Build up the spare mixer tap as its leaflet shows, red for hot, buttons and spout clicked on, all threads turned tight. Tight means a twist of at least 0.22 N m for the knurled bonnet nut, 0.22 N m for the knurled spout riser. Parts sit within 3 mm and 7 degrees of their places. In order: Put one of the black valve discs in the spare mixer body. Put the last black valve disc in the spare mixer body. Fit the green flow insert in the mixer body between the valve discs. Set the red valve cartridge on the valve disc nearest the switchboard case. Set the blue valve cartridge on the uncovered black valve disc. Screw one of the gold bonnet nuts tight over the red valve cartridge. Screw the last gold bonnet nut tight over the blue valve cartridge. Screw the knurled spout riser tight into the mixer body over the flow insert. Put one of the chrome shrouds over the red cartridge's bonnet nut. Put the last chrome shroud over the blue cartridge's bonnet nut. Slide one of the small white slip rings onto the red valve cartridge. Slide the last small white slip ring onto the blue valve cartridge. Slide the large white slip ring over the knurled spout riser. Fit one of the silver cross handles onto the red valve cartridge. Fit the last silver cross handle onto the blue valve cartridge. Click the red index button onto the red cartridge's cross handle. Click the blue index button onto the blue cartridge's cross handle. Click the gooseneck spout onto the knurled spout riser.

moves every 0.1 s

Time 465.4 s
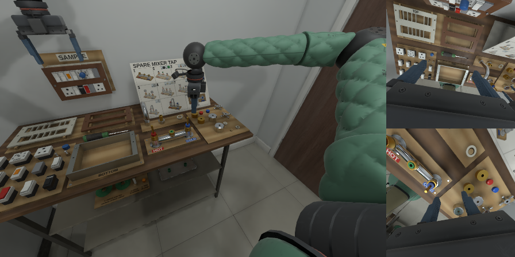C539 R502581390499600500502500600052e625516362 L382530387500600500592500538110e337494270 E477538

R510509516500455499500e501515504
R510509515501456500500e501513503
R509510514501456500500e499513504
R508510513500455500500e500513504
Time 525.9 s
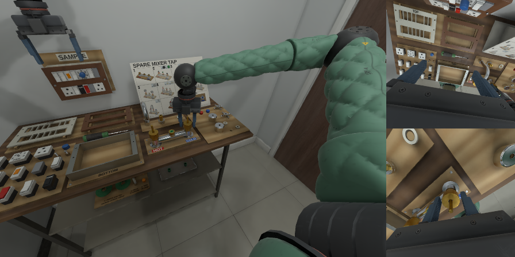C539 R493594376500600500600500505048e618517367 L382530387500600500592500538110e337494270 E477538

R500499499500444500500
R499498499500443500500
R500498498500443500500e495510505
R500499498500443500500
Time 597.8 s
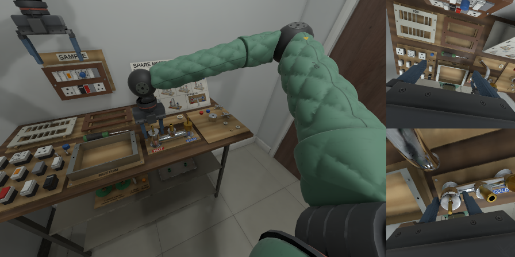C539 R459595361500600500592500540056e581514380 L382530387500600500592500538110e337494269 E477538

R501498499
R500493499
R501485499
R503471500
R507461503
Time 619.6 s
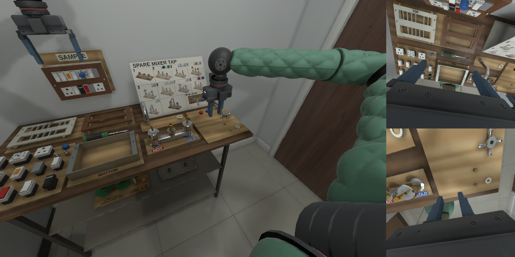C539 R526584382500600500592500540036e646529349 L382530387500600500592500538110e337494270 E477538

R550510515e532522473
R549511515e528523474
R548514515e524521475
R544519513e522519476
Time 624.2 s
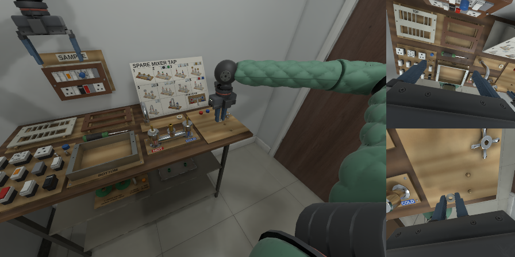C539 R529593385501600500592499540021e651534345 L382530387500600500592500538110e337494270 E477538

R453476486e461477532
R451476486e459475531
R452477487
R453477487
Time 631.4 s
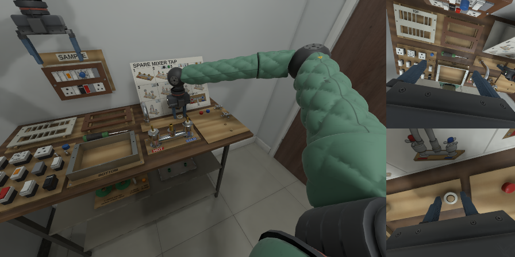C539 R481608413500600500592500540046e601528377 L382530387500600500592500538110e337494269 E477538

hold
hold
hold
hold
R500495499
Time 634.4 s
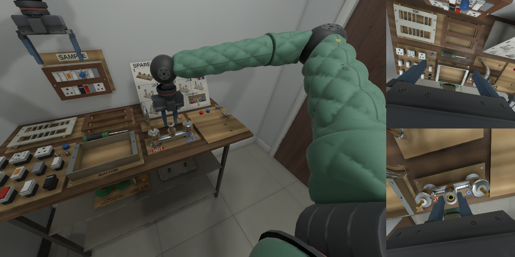C539 R476587368500600500592500540032e601515374 L382530387500600500592500538110e337494269 E477538

R500503499
hold
hold
hold
R501506499
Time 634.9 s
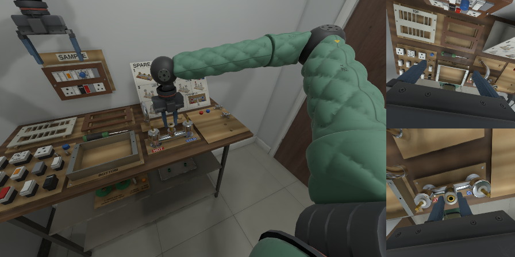C539 R476588368500600500592500540032e601515374 L382530387500600500592500538110e337494269 E477538

R501513499e495507504
R500514499e494506504
R500509499
R500505499
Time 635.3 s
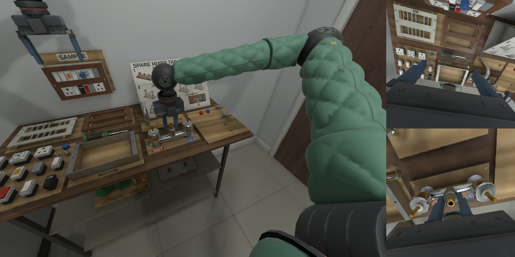C539 R476593368500600500592500540032e601517375 L382530387500600500592500538110e337494269 E477538

R500502499500500500510
R500500499500500500509
hold
hold
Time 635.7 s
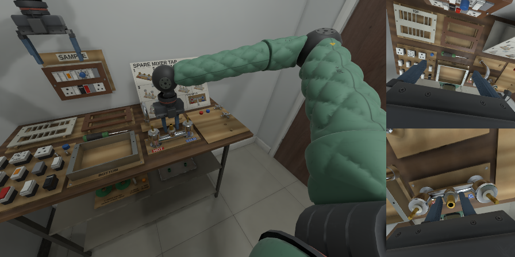C539 R476594368500600500592500540041e600518375 L382530387500600500592500538110e337494269 E477538

R500497499
R500492499
R501485499
R505473502
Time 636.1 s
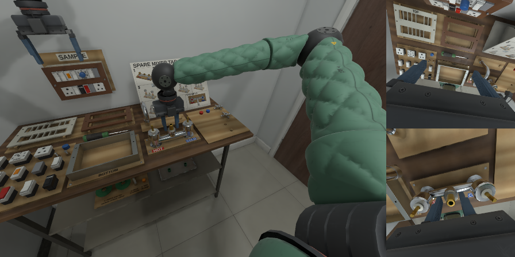C539 R476591368500600500592500540041e601517375 L382530387500600500592500538110e337494269 E477538

R511464506500500500505
R523467515500498500500e522495489
R534475523500495500500e531500486
R541487528500488500500
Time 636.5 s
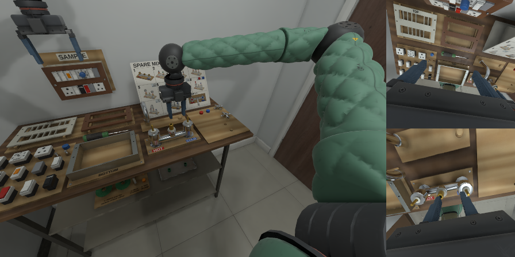C539 R485579374500600500590500543046e611514369 L382530387500600500592500538110e337494270 E477538

R545497531500482500500
R544506530500481500500
R543509530500482500500e529519487
R543513530501484499500e529518486
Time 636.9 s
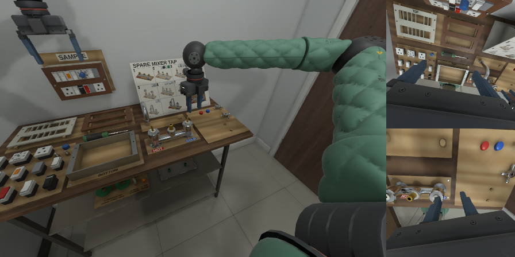C539 R503580388499600499576501565046e628522362 L382530387500600500592500538110e337494269 E477538

R542513529501485499500e525518487
R541515527500486499500e523520488
R542515529500486500500e522518487
R542516529501486500500e520516487
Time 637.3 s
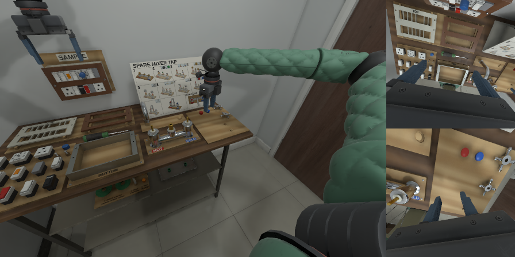C539 R521587400500600500561501579046e640530355 L382530387500600500592500538110e337494270 E477538

R541515529501487500500e517515488
R539514527500487499500e513514491
R538514526500487499500e511512492
R530512521501489500500e508509494
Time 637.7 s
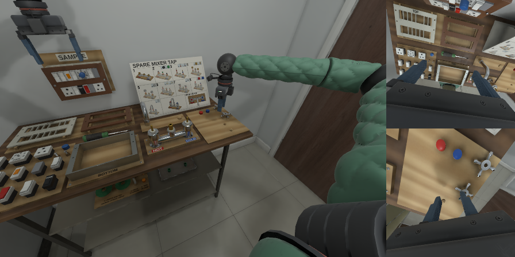C539 R539594413500600500544500590046e648536348 L382530387500600500592500538110e337494269 E477538

R522511514501492500500e504507497
R513508509
R506505504
R502503501
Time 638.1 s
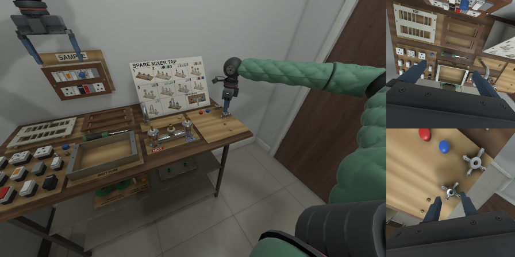C539 R545598417500600500537500593046e650538346 L382530387500600500592500538110e336494269 E477538

R500501499
hold
hold
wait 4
R499498499
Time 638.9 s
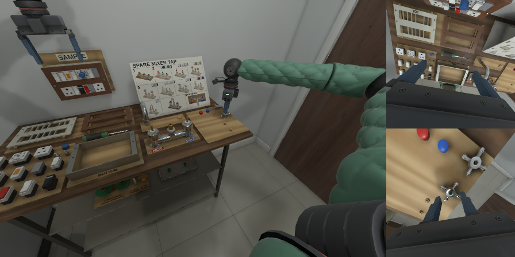C539 R545599417500600500537500593046e651538346 L382530387500600500592500538110e337494269 E477538

hold
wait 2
R500507499500499500500
R500515499
R500518499
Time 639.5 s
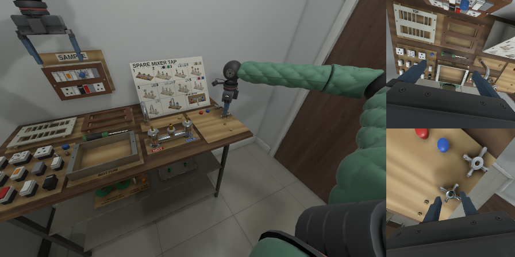C539 R546603418500600500537500593046e651539346 L382530387500600500592500538110e337494270 E477538

R500515499
R500511499
R499506498
R499502498
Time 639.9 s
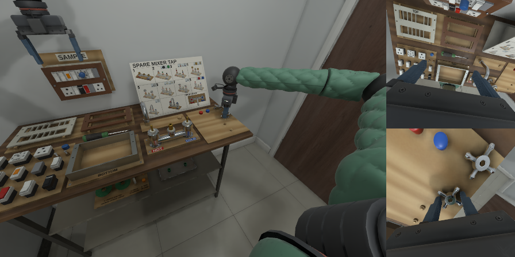C539 R546608418500600500537500593046e650541347 L382530387500600500592500538110e336494269 E477538

R499500499
R500499499500500500475
hold
hold
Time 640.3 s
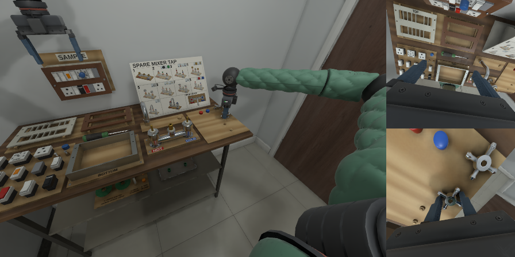C539 R546609418500600500537500593033e650541347 L382530387500600500592500538110e337494269 E477538

hold
R499497499
R499492499
R499484498
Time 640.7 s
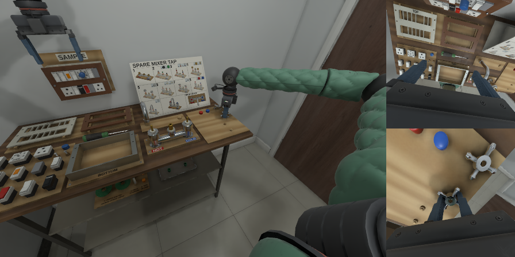C539 R545608418500600500537500593032e650541347 L382530387500600500592500538110e337494269 E477538

R495472495e495490504
R490462492e491487507
R479458486e488485510
R470461479e483485514
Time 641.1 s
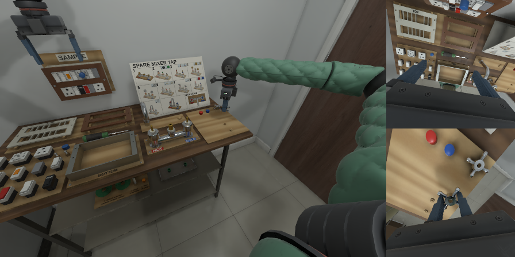C539 R541595415500600500537500593032e649537347 L382530387500600500592500538110e336494269 E477538

R463467475e479484517
R459474472e476484519
R457479471e472484521
R456483470e472486521
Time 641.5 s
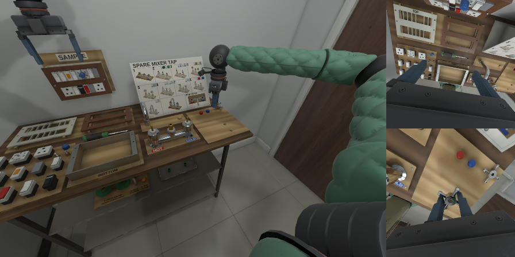C539 R525584404500600500537500593032e641530354 L382530387500600500592500538110e337494269 E477538

R455486469e468486522
R456489469e466486522
R455489469e463485522
R454489469e461485522
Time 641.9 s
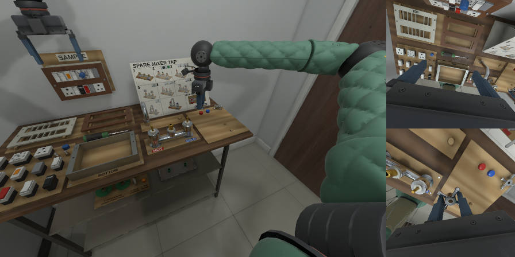C539 R506579392500600500537500593032e629523361 L382530387500600500592500538110e337494269 E477538

R454490469e458487522
R454490469e457486521
R455491469e456486519
R455490469e453486518
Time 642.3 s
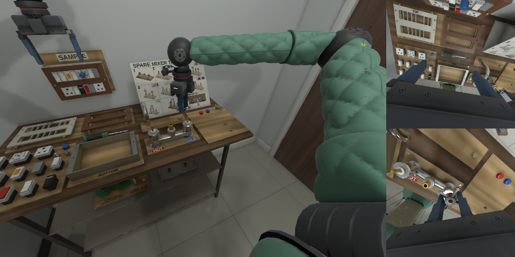C539 R487576379500600500537500593032e613516369 L382530387500600500592500538110e337494269 E477538

R454490468e451486517
R455491469e451487515
R457495471e451491514
R460499472e453493512
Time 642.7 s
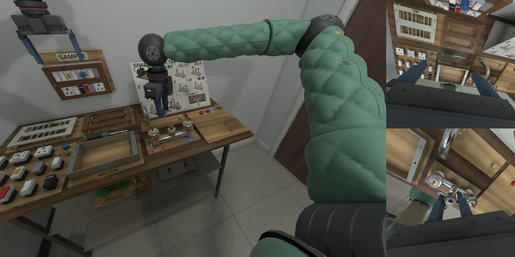C539 R468573367500600500537500593032e593509375 L382530387500600500592500538110e337494270 E477538

R471505479
R482509486
R492509493
R497507497
